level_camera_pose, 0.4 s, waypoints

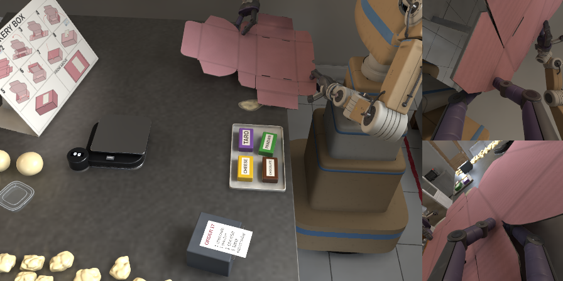R 138 1065 1589, -24 35 -91, -73 55 40, 2, tips 0 -3 145, 0 15 146. L 380 1113 1372, -27 39 88, -42 -87 26, 0, tips 0 7 145, 0 -7 146. Base. Camera 1114, 1 72 69, 100 -2 0
R534766647476535409427555540002t500500500i500500500 L595778593473539588458413526000t500500500i500500500 B500500500

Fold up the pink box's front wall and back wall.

R538766646477536410409525534000t500514492i500474487 L593772592474541588433427514000t500483491i500531480
